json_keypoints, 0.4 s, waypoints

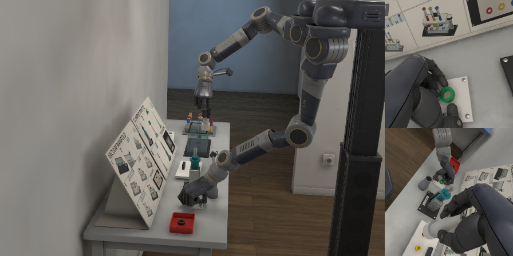R 453 -319 276, 0 0 -100, 2 100 0, 16, tips 15 29 124, 24 60 126, 6 60 125, -11 43 56, -22 42 51. L 480 0 0, 7 -24 -97, -95 -30 0, 18, tips 17 -22 106, 17 -67 107, 7 -43 74, -10 -40 66, -21 -39 60. Base. Camera 365 1765 831, 7 -96 -28, -100 -8 3
{"right": {"points": [453.5, -318.3, 396.2, 453.0, -336.7, 276.3, 453.7, -300.8, 276.2], "thumb": [15.1, 29.3, 124.0], "index": [23.8, 59.9, 125.7], "middle": [5.8, 60.5, 125.0], "ring": [-10.5, 43.3, 55.7], "little": [-22.0, 41.7, 51.0]}, "left": {"points": [470.7, 28.1, 116.7, 461.3, -6.0, 0.4, 497.9, 5.4, 0.4], "thumb": [17.1, -21.9, 105.8], "index": [17.2, -67.4, 107.4], "middle": [6.6, -43.2, 73.7], "ring": [-9.8, -40.1, 65.8], "little": [-21.5, -38.8, 59.5]}, "base": [0.0, 0.0, 0.000]}

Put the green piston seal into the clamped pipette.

{"right": {"points": [454.2, -318.2, 396.3, 453.8, -329.3, 276.3, 454.2, -308.2, 276.2], "thumb": [16.3, 43.2, 120.0], "index": [22.4, 52.8, 123.4], "middle": [6.5, 54.6, 122.6], "ring": [-10.8, 43.7, 55.5], "little": [-21.4, 41.4, 51.3]}, "left": {"points": [470.0, 29.3, 113.6, 460.6, -4.4, -2.8, 497.4, 7.2, -2.7], "thumb": [16.1, -18.9, 106.8], "index": [17.8, -60.8, 107.3], "middle": [6.6, -43.2, 73.6], "ring": [-9.8, -40.0, 65.8], "little": [-21.3, -38.8, 59.5]}}
